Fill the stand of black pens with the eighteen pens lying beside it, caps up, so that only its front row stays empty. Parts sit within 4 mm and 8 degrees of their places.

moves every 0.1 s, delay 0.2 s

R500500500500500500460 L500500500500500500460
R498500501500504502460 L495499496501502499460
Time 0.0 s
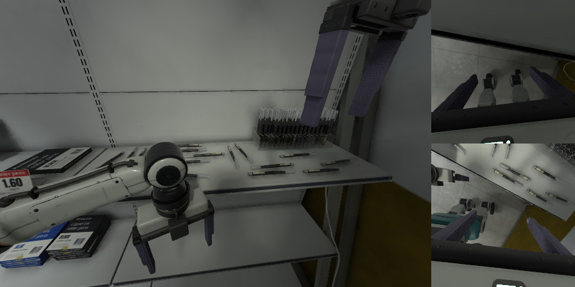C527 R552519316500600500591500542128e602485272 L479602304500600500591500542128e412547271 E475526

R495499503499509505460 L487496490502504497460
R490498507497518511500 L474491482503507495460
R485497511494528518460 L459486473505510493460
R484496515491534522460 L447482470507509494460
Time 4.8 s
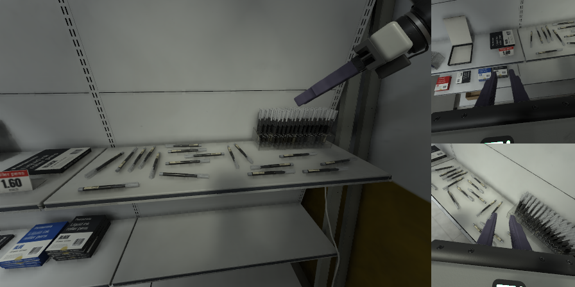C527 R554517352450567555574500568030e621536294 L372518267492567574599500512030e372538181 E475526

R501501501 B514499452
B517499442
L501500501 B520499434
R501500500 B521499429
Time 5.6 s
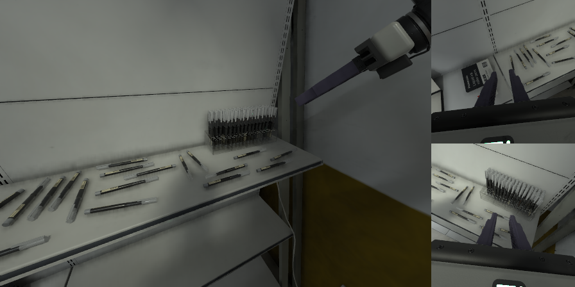C527 R555517351450567555574500568030e620537295 L372518268492567574599499512030e373538177 E475526

B518499441
B515499450
R500500500 B511499462
L500499498 B507500474
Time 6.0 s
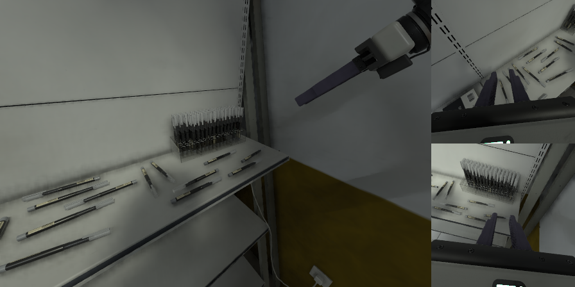C527 R555518351450567555574500568030e620537295 L372518268492567573599499512030e373538178 E475526

R499500499 B503500487
R498500499 L499500498
hold
hold
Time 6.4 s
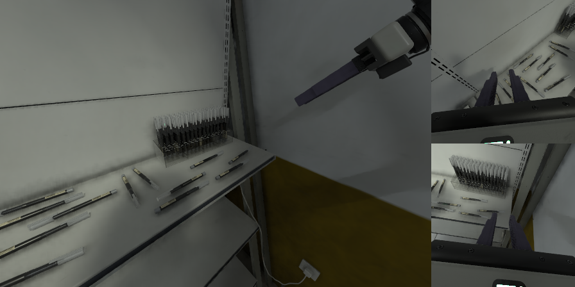C527 R555518351450567555574500568030e621537293 L372518268492567574599500512030e372538182 E475526

L500500500
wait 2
E504500
E524503
E555507
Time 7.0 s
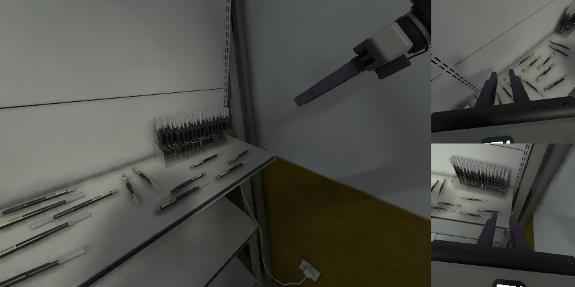C527 R554518351450567555574500568030e621537293 L372518268492567574599500512030e372538182 E475526

E587511
E608513
E612513
E596511
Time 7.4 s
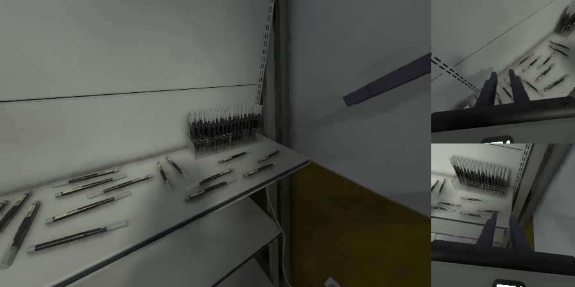C528 R582517334465567565588500547030e633536262 L385517298510567573599500487030e363537215 E490528

E563508
hold
hold
hold
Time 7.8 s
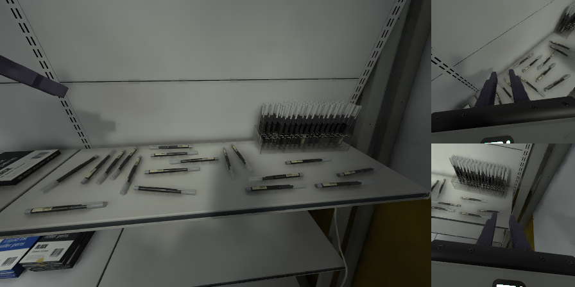C531 R615516295492567574599500511030e634535209 L418516336537567564587500450030e367536267 E512531

hold
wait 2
R498501500498495504494
R495504501494490509500
R492510505487485515500
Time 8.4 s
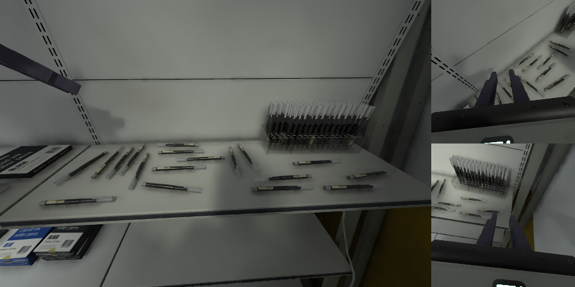C531 R616516293494567574600500508030e634535206 L421516338539567563586500448030e368536271 E513531

R488516509480482518500
R487520513477487515500
R487522518477496509500
R485527525475507504500e491485540
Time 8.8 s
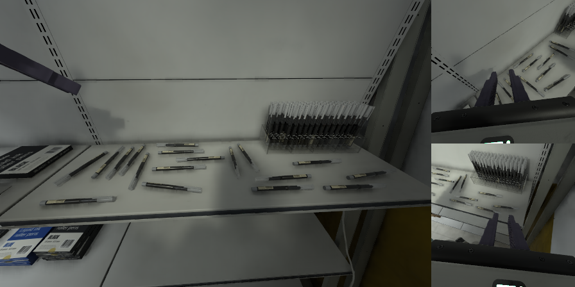C531 R613520295465575556593524527024e634532216 L421516338539567563586500448030e368536271 E513531

R484532532472516500500e487480538
R484532535473524497500e485477533
R485530535477530495500e484478529
R487527533480534494500e483482528
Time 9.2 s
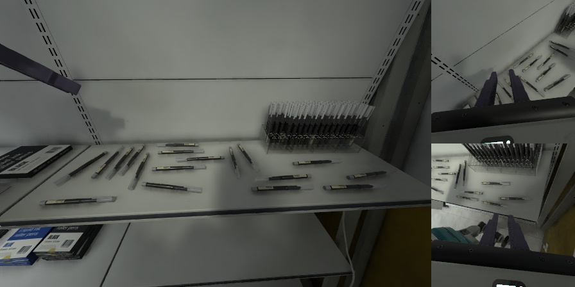C531 R607532305460588527591540507024e630526234 L421516338538567563586500448030e368536271 E513531

R487526532483536494500e481486531
R487525531485538494500e480491530
R487524530486540495500e478493530
R487522528488541496500
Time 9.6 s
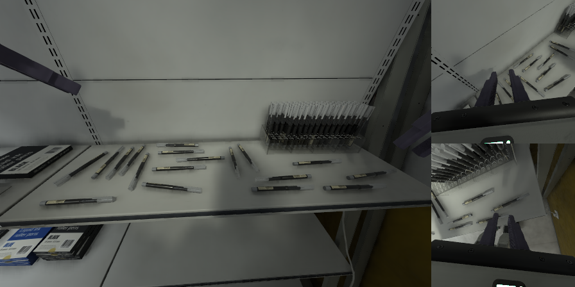C531 R600544320476596511583526452024e622518248 L421516338538567563586500448030e368536271 E513531

R488521526490540497500
R490518522492537497500
R492516517494532498500
R495510510496523499500
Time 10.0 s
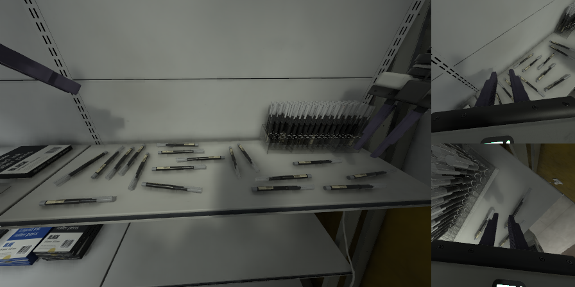C531 R595554332487599502541508409024e611515261 L421516338538567563586500448030e368536271 E513531

R498506504498514499500
hold
R500501500500502500500
hold
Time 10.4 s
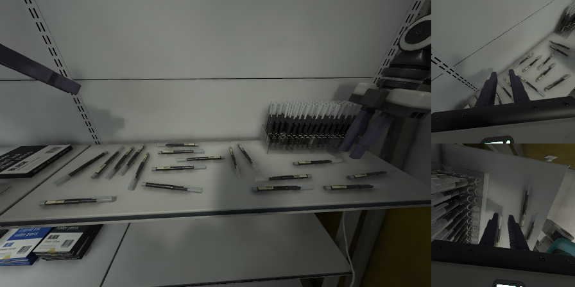C531 R592559337490599499505500400024e606516267 L421516338538567563586500448030e368536271 E513531

hold
R501506502501500500500
R501513504501501500500
R501515503
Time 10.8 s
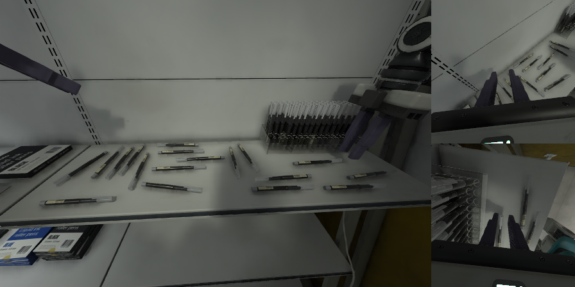C531 R592560337490599499503499400024e606517267 L421516338539567563586500448030e368536271 E513531

R500514501
R499510500
R499506500
R500503500
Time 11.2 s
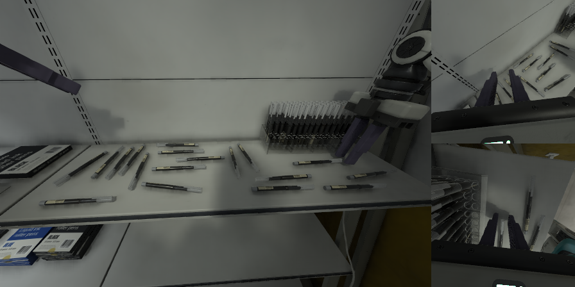C531 R592566338490599500502500400024e608519266 L421516338539567563586500448030e368536271 E513531

Re500497499
R501501500500500500476
hold
hold
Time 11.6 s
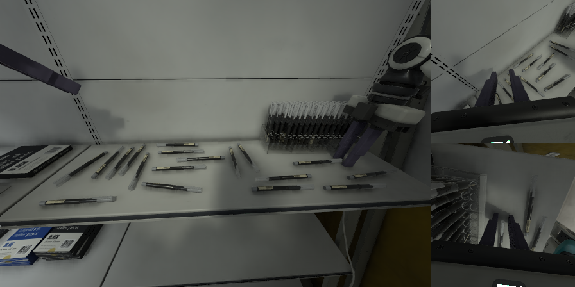C531 R592567338490599500502500400024e609520266 L421516338539567563586500448030e368536271 E513531

hold
R500501501
hold
hold
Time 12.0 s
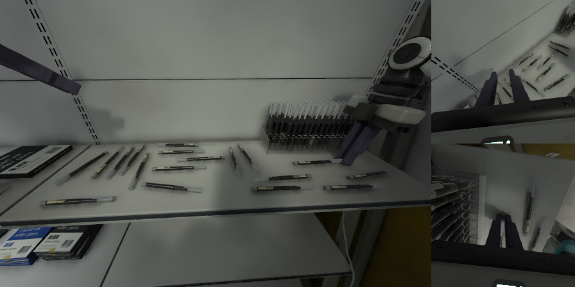C531 R592567338490599500502500400010e609519266 L421516338539567563586500448030e368536271 E513531

hold
R500492500501498500500
R500482501504495500500
R498472503512484498500
R496467504520473496500
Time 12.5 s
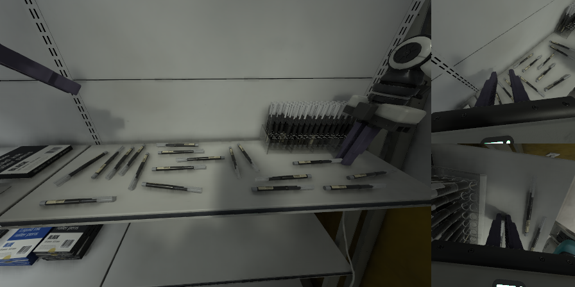C531 R592566338490599500504501400010e608519266 L421516338539567563586500448030e368536270 E513531

R491461505525470494500
R485457505527470493500e520494469
R478455505527472491500e516494472
R473455504527474489500e512496477
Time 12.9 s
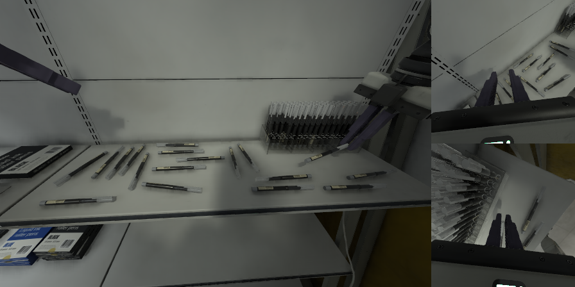C531 R590552340492597524537526411010e615516257 L421516338539567563586500448030e368536271 E513531

R468458505527476486500
R465461506527477483500
R462465508527478480500
R460470508526478478500
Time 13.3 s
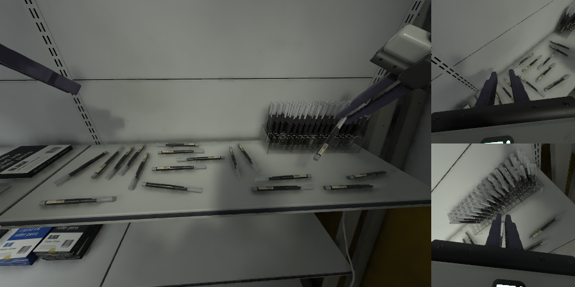C531 R579532342491581558573545449010e620514247 L421516338539567563586500448030e368536271 E513531

R459478509524479475500e498496501
R460485511522480472500e495495505
R464492511518482473500e493496509
R471498511513485475500
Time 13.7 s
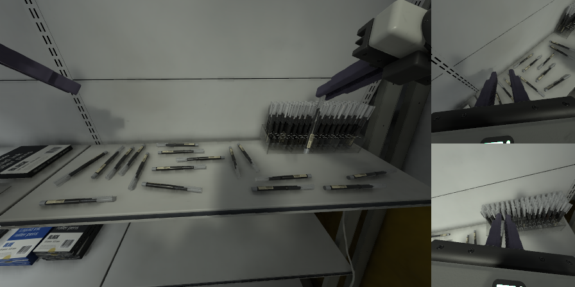C531 R562519345491556583596526493010e620513246 L421516338539567563586500448030e368536271 E513531

R481502510508490482500
R490503508504494490500
R496502504502497496500
hold
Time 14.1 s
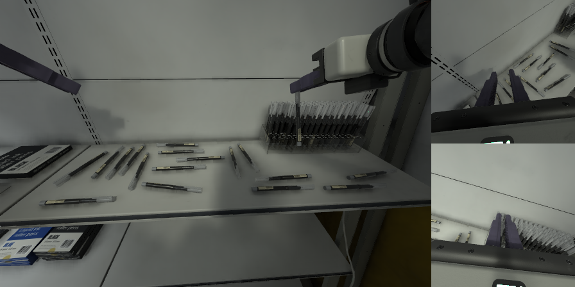C531 R549517350489541591598489517010e617511250 L421516338539567563586500448030e368536271 E513531

hold
hold
R498498501506499499500
R495495502513498497500
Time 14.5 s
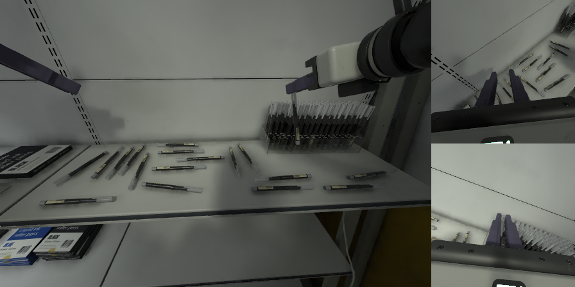C531 R548518351488540591597485519010e617511251 L421516338539567563586500448030e368536271 E513531

R492495500516497497500
R491496499516497498500
R491496498516497498500
R491498500515497498500e504513502
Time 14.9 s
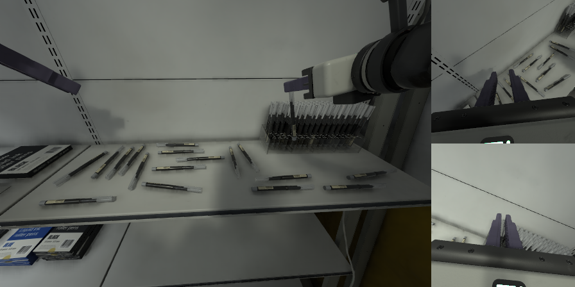C531 R546516352486526596596479519010e619515250 L421516338539567563586500448030e368536271 E513531

R496501508510498499500
R500504515
R501505512
R500505504
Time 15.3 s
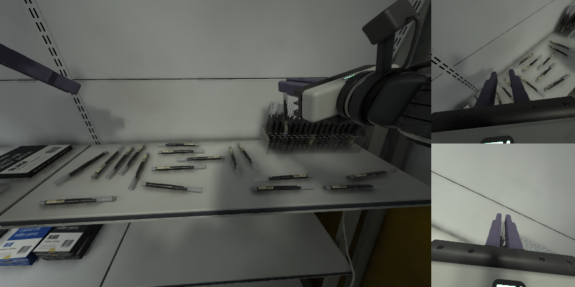C531 R543516353483506598594473518010e620520252 L421516338539567563586500448030e368536271 E513531

R499504499
R498502499
R500501500499500502500
R505500502498500506500
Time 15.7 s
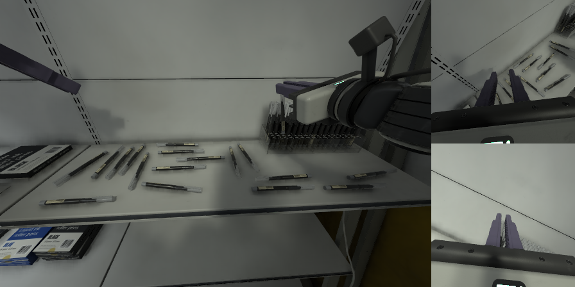C531 R543518355483506598594472518010e620522253 L421516338539567563586500448030e368536271 E513531

R514499504496500511500
R520501506495500515500
R523505505496500517500
R523509504497500516500
